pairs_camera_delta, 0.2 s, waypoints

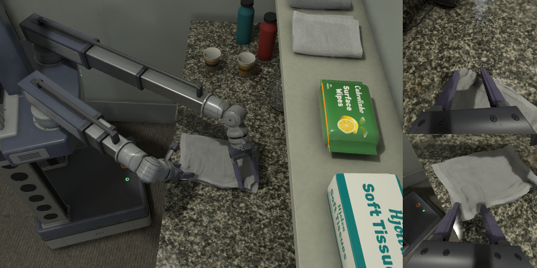R -58 128 1318, 39 10 92, 78 49 -39, 50. L 161 164 1287, 23 93 30, -93 30 -21, 49. Camera 1174, -1 -60 -80

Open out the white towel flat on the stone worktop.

R: position x=-4 y=-6 z=-16 rotation rx=+5.2 ry=+3.2 rz=-2.4 | L: position x=-2 y=-15 z=-10 rotation rx=-5.7 ry=+2.0 rz=-1.4
